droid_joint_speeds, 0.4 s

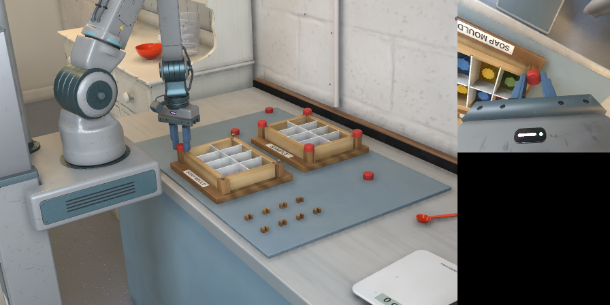R joints -12 32 14 140 -41 11 35, 349 133 76, 0 0 -100, -48 87 0, 27. Torso joints 548. Base. Camera -344 -1343 742, 46 80 -39, 85 -52 -5

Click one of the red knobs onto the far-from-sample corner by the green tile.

[0.16, -0.10, 0.18, 0.01, 0.10, 0.13, -0.10, 0.86, 0.000, 0.000, 0.000, 0.000]
